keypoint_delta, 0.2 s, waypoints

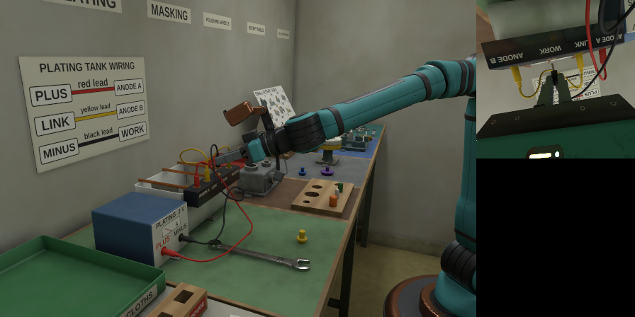R -45 252 882, -91 36 21, -23 0 -97, 10. Camera 415, 0 27 96, 100 0 0

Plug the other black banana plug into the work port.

R498505501497499489502499509
